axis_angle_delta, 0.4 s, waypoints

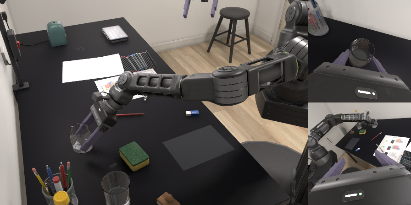R 474 -95 292, -9 84 -54, 99 0 -16, 110. L 691 550 42, 50 52 -69, 72 -69 0, 71. Camera 163 1155 766, 31 -74 -60, -93 -38 -1

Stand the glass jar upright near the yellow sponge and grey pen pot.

right position: -0.1 -0.1 0.1; rotation: 0.68 -0.72 0.14 0.1
left position: 0.0 0.0 -0.8; rotation: -0.98 0.06 0.20 0.1; gripper: 9.6
